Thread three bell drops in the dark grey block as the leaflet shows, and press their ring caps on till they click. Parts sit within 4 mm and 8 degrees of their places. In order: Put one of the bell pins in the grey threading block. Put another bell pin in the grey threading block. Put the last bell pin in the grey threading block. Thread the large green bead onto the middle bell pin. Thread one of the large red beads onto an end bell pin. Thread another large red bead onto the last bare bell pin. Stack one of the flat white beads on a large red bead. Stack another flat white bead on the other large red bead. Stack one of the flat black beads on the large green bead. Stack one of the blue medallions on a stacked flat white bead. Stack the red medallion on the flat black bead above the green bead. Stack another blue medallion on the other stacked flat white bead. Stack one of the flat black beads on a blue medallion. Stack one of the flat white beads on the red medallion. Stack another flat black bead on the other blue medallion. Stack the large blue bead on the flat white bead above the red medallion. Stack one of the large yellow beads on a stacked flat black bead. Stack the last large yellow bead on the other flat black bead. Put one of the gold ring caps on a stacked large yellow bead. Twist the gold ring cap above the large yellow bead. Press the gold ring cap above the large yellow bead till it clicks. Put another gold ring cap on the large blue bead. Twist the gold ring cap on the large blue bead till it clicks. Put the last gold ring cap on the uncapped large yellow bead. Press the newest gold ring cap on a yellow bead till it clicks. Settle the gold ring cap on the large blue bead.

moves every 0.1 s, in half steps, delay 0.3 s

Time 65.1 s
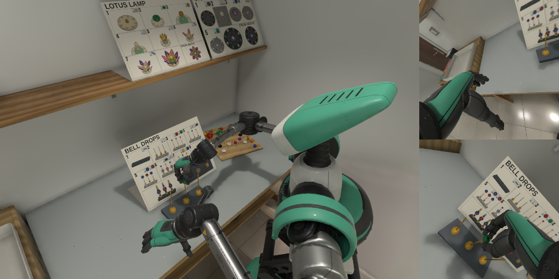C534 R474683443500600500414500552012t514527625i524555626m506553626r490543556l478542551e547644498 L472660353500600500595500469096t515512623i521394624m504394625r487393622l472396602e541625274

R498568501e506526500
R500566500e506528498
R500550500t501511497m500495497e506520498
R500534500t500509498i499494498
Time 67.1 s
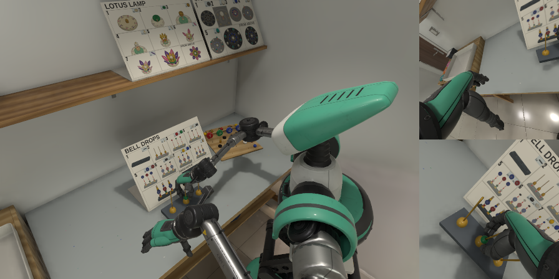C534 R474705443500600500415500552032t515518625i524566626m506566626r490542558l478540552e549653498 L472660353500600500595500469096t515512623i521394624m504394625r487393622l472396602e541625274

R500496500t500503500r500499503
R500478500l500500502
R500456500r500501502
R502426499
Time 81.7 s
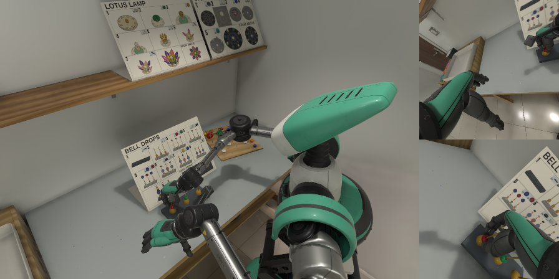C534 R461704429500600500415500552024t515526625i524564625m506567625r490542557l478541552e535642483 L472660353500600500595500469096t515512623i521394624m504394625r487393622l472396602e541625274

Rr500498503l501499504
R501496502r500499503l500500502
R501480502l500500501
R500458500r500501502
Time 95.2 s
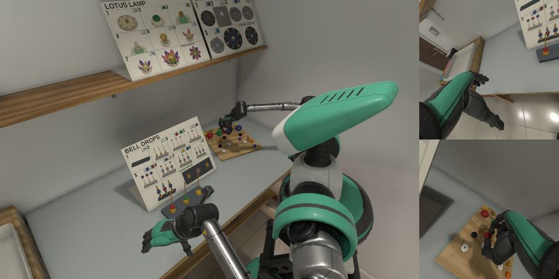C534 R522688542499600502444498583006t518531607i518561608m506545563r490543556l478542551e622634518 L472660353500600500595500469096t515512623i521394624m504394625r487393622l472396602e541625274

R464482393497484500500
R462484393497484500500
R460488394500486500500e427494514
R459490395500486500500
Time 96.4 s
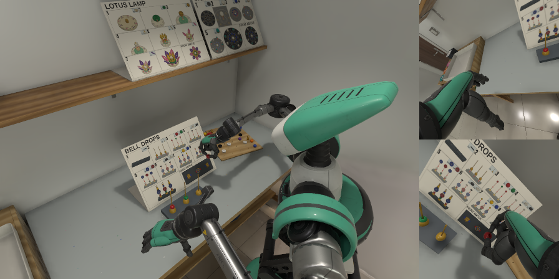C534 R499678475500600500420500560006t518531607i518561608m506545563r490543556l478542551e581633519 L472660353500600500595500469096t515512623i521394624m504394625r487393622l472396602e541625274

R480498462
R493500483498498501500
hold
R500500500
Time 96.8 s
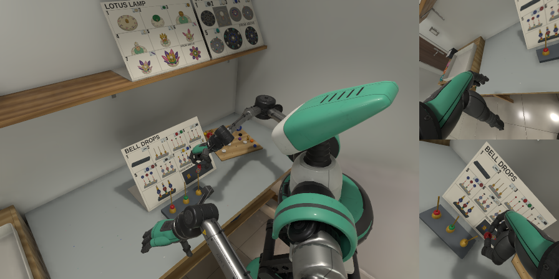C534 R490677458501600500415500553006t518531607i518561608m506545563r490543556l478542551e564631512 L472660353500600500595500469096t515512623i521394624m504394625r487393622l472396602e541625274

hold
hold
hold
hold
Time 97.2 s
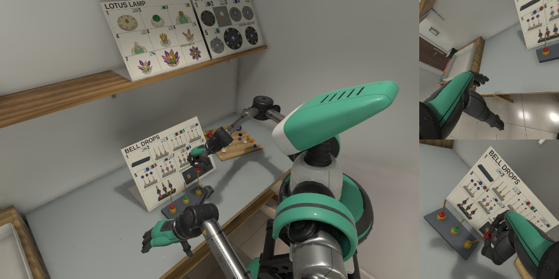C534 R489678455500600500415500552006t518531607i518561608m506545563r490543556l478542551e562631511 L472660353500600500595500469096t515512623i521394624m504394625r487393622l472396602e541625274

R500502500t498504497
R502506499
R502510499
R502512496
R502512499
R500510500
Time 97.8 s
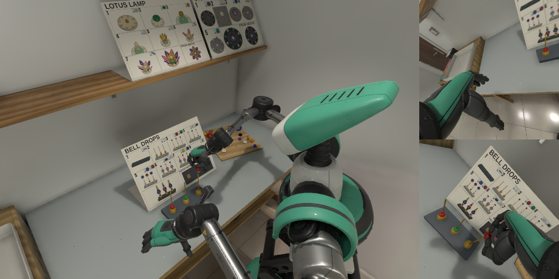C534 R489678455500600500415500552006t517531606i518561608m506545563r490543556l478542551e562632511 L472660353500600500595500469096t515512623i521394624m504394625r487393622l472396602e541625274

R498510501
R500510503
R500510503
R500510506
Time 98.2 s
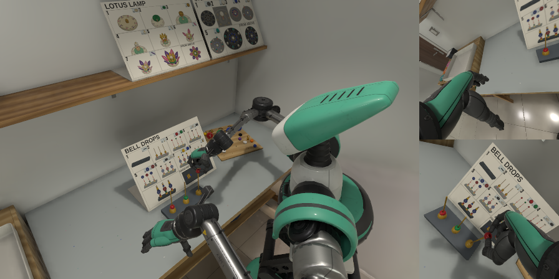C534 R489681455500600500415500552006t517531606i518561608m506545563r490543556l478542551e562633511 L472660353500600500595500469096t515512623i521394624m504394625r487393622l472396602e541625274

R498510504
R500512503
R502510499
R502504499
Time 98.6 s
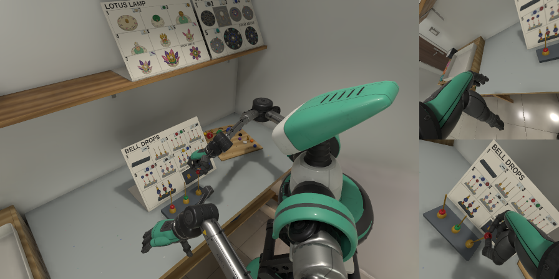C534 R489683456500600500415500552006t517531606i518561608m506545563r490543556l478542551e563634511 L472660353500600500595500469096t515512623i521394624m504394625r487393622l472396602e541625274

hold
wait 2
R500514500
R500530500
R500548500
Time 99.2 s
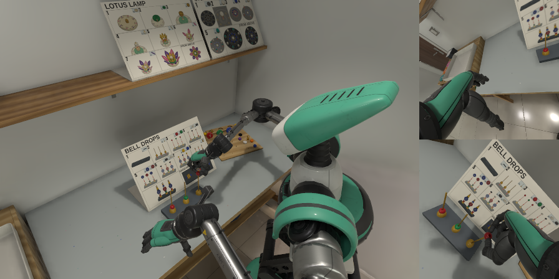C534 R489685456500600500415500552006t517531606i518561608m506545563r490543556l478542551e563635511 L472660353500600500595500469096t515512623i521394624m504394625r487393622l472396602e541625274

R500558500
R500562500e497520497
R500556500e497518497
R500542500e499514498
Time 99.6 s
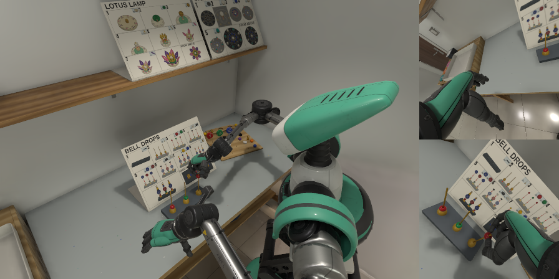C534 R489691456500600500415500552006t517531606i518561608m506545563r490543556l478542551e563637511 L472660353500600500595500469096t515512623i521394624m504394625r487393622l472396602e541625274

R500528500
R500512500
hold
hold
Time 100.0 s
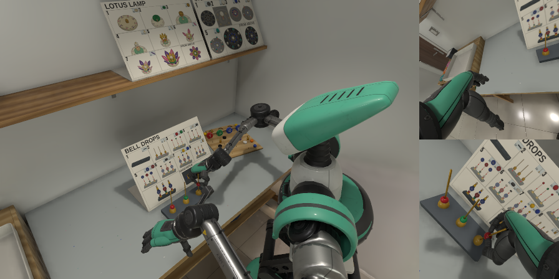C534 R489702456500600500415500552006t517531606i518561608m506545563r490543556l478542551e562641511 L472660353500600500595500469096t515512623i521394624m504394625r487393622l472396602e541625274

R501500502t500503499i501495498
Rt500501499i500498499
Rt500499500i500501500
Rt500498500i500502500
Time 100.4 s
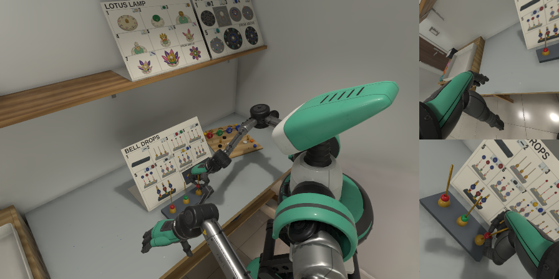C534 R489704456500600500415500552006t517531606i518561608m506545563r490543556l478542551e562642511 L472660353500600500595500469096t515512623i521394624m504394625r487393622l472396602e541625274

Rt500497501i500502500
Rt500493502i499507500m500499504r500498504l501498503
Rt500492501i499509500m500498507r500499504l500499503
Rt500494500i499507499m500498507r500498507l500499503
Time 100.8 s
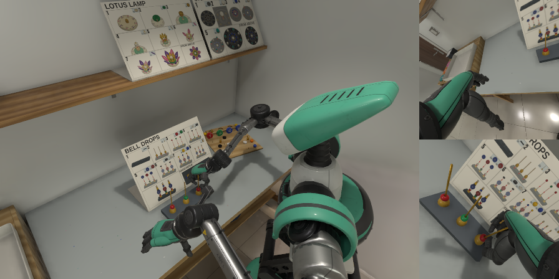C534 R489704456500600500415500552008t517530607i518563608m506545563r490543556l478542551e562642511 L472660353500600500595500469096t515512623i521394624m504394625r487393622l472396602e541625274

Rt500498498m500500506l501497503
Rm500501505r500500503l501498504
R500496500t500500499r500500502
R500478500r500500502
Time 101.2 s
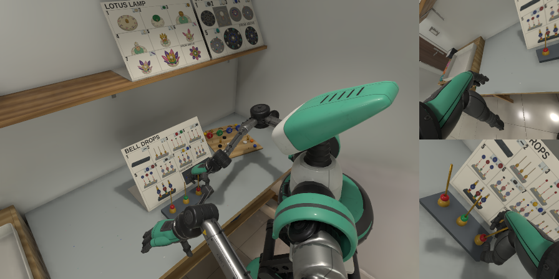C534 R489704456500600500415500552019t517522608i517571608m506542570r490541561l478541554e562642511 L472660353500600500595500469096t515512623i521394624m504394625r487393622l472396602e541625274

R500456500l500500502
R502430499r500500502
R502414499e501462504
R503422503
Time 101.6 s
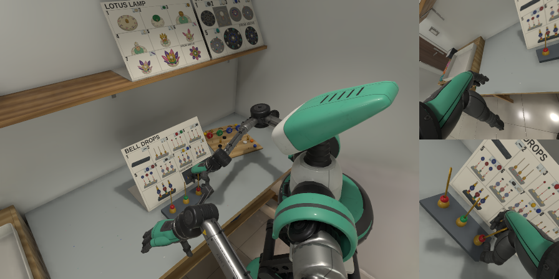C534 R489701456500600500415500552020t517522606i517571607m506543574r490541565l479539558e562641511 L472660353500600500595500469096t515512623i521394624m504394625r487393622l472396602e541625274

R508440512
R523464533502506499500
R542486557500510500500
R556506576500514500500
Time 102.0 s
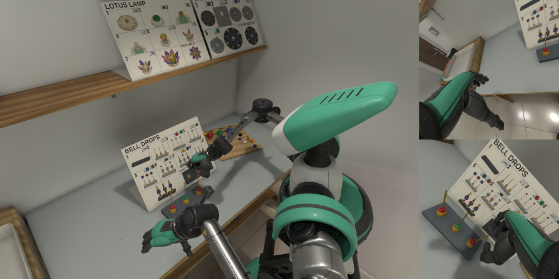C534 R490686456500600500415500552020t517522606i517571607m506543574r490541566l478539559e563635512 L472660353500600500595500469096t515512623i521394624m504394625r487393622l472396602e541625274

R562516586500514500500e596502530
R564522588500516500500e606502527
R564522588500516500500
R561522590502516499500
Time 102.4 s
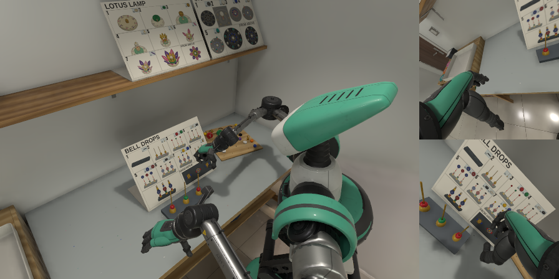C534 R498683469500600500419500559020t517522606i517571607m506543574r490541566l478539559e574634517 L472660353500600500595500469096t515512623i521394624m504394625r487393622l472396602e541625274

R558524593500516497500
R552524596500516500500
R548524597500516500500
R545522599502516499500
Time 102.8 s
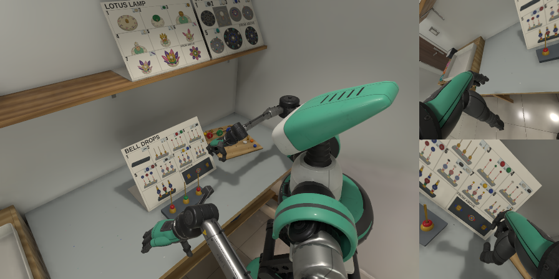C534 R511688488500600500426500568020t517522606i517571607m506543574r490541566l478539559e597635521 L472660353500600500595500469096t515512623i521394624m504394625r487393622l472396602e541625274

R539522602502516499500
R534522603500516500500
R530522604500516500500
R526522608500516500500
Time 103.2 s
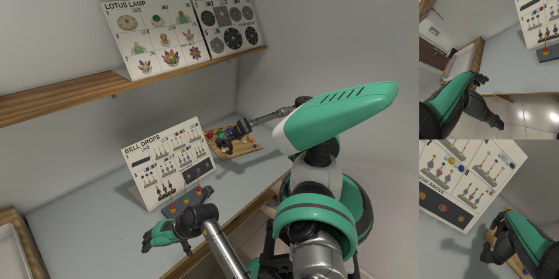C534 R521693508500600500435500576020t517522606i517571607m506543574r490541566l478539559e616635520 L472660353500600500595500469096t515512623i521394624m504394625r487393622l472396602e541625274

R523522608501516502500e517504495
R519524606501516502500e506506498
R519526603502516499500r500499500e497504503
R518532593502514499500e488500505
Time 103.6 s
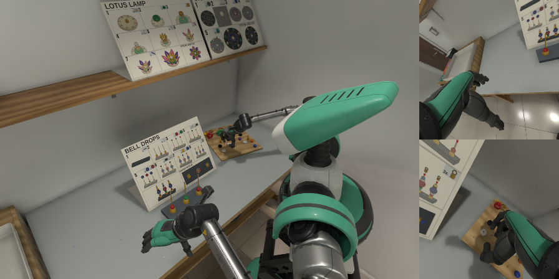C534 R527698531500600499444501583020t517522606i517571607m506543574r490541566l478539559e625634517 L472660353500600500595500469096t515512623i521394624m504394625r487393622l472396602e541625274

R515538577501512502500e488502505
R508538549e487504503
R503532521e489504502
R500516506502502499500e493502501
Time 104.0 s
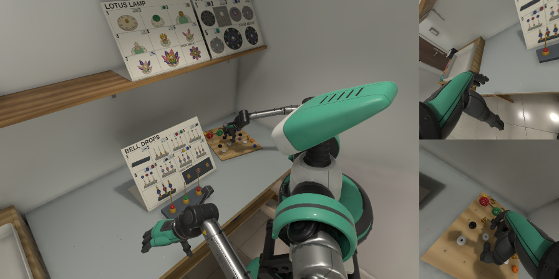C534 R530704551500600500453501588020t517522606i517571607m506543574r490540566l478539559e625635517 L472660353500600500595500469096t515512623i521394624m504394625r487393622l472396602e541625274

hold
hold
hold
hold
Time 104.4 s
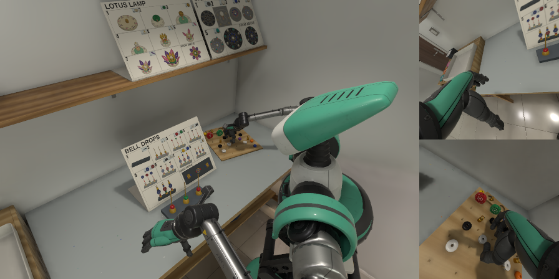C534 R531710556501600500455500589020t517522606i517571607m506543574r490540566l478539559e623636518 L472660353500600500595500469096t515512623i521394624m504394625r487393622l472396602e541625274

hold
R500500500
R500504500
R502510499
R502512499
R503512500
R503510500
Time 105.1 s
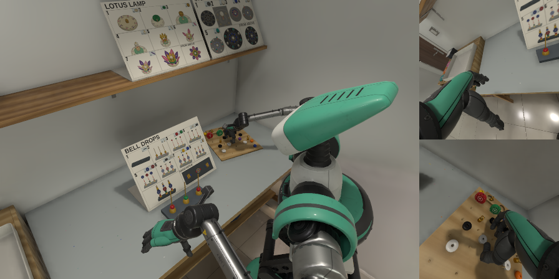C534 R531710556500600500455500589020t517522606i517571607m506543574r490540566l478539559e622636518 L472660353500600500595500469096t515512623i521394624m504394625r487393622l472396602e541625274

R502512499
R500512500
R500512500
R501510502
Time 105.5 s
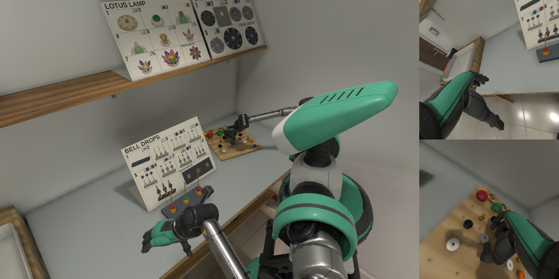C534 R531713556501600500455500589020t517522606i517571607m506543574r490540566l478539559e622636518 L472660353500600500595500469096t515512623i521394624m504394625r487393622l472396602e541625274

R501510502
R500510500
R499512498
R500512500
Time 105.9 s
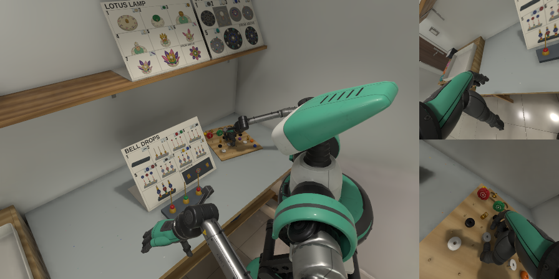C534 R531715556501600500455500589020t517522606i517571607m506543574r490540566l478539559e621636518 L472660353500600500595500469096t515512623i521394624m504394625r487393622l472396602e541625274

R500512500
R502508499
R502506499
R500506500
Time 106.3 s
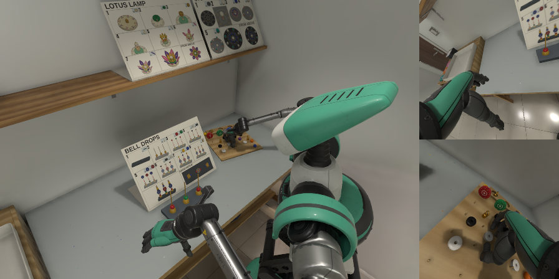C534 R531718556500600500455500589020t517522606i517571607m506543574r490540566l478539559e620636518 L472660353500600500595500469096t515512623i521394624m504394625r487393622l472396602e541625274

R500506500
R500500500
Ri500500501
hold
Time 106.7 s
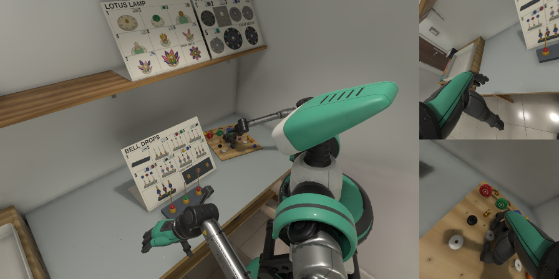C534 R531719556500600500455500589020t516522606i517571607m506543574r490540566l478539559e620637519 L472660353500600500595500469096t515512623i521394624m504394625r487393622l472396602e541625274

Ri500501501
hold
R500500500
Rt501504500i500496500
Rt501505500i500495500
hold
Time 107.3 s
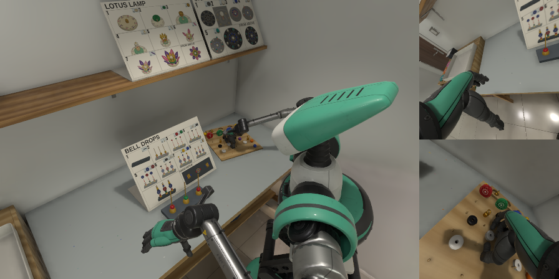C534 R531719556500600500455500589020t516522606i517571607m506543574r490540566l478539559e620637519 L472660353500600500595500469096t515512623i521394624m504394625r487393622l472396602e541625274

Ri500495500
Rt500502500i500495500
hold
Rt500503500
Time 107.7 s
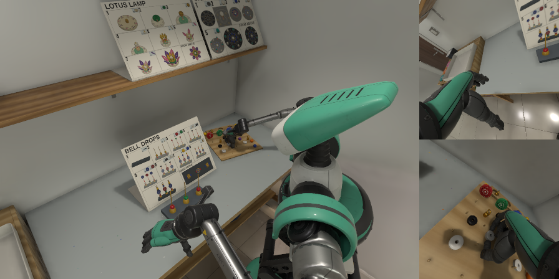C534 R531719556500600500455500589013t517527606i517567607m506543574r490540566l478539559e620637518 L472660353500600500595500469096t515512623i521394624m504394625r487393622l472396602e541625274

Rt500500499i500499499
Rt500502498i500497498m500500498r500500498l501501498
Rt500503498i501495498m500500497r500500497
Rm500500497r500500497l501501497
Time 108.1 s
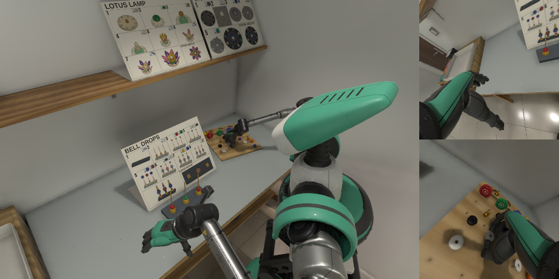C534 R531719556500600500455500589010t517528606i518564608m506543574r490540566l478539559e620637519 L472660353500600500595500469096t515512623i521394624m504394625r487393622l472396602e541625274

Rt500504499i501494498m500500497r500500497
Rm500500497r500500497l500500498
Rt500503499m500500497r500500497l500500498
Rm500500497r500500497l500500498
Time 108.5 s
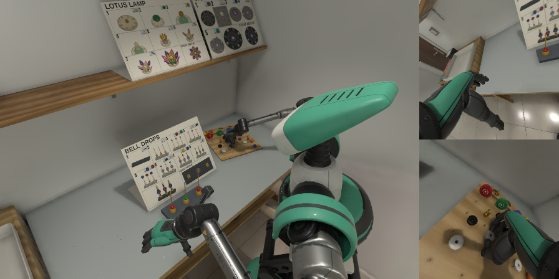C534 R531719556500600500455500589009t518529605i518563607m506543571r490540563l479540556e620637519 L472660353500600500595500469096t515512623i521394624m504394625r487393622l472396602e541625274

R500494500
R500478497m500500497r500501497l500501498
R497460484498498501500
R489450454498494501500
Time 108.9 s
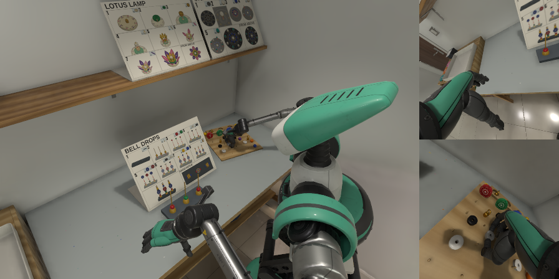C534 R531719556500600500455500589008t518530606i518563608m506544567r490540560l479540554e620637518 L472660353500600500595500469096t515512623i521394624m504394625r487393622l472396602e541625274

R484452427500492500500i501493497m500501498r500501499l500501499
R478456405500490500500
R474464395500488500500
R473468391500488500500r499501499
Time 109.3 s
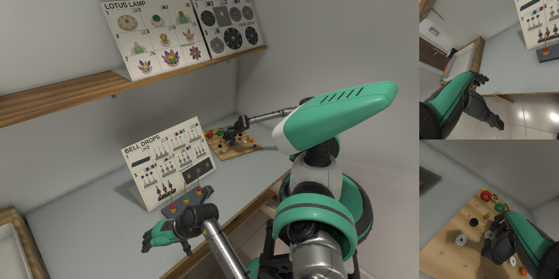C534 R530711550500600500453500588008t518530606i518564608m507544565r490541558l478541552e623636518 L472660353500600500595500469096t515512623i521394624m504394625r487393622l472396602e541625274

R473468391500488500500
R472468392499488498500
R469468392499486498500
R466468391499486498500
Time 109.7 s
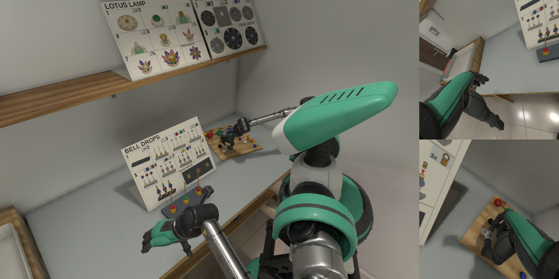C534 R525703528499600501446499584009t518530606i518563608m506545563r490542557l478542551e623635518 L472660353500600500595500469096t515512623i521394624m504394625r487393622l472396602e541625274

R463468394500488500500
R459468395500488500500e418500513
R456468398497488500500e407498507
R450464400499488498500
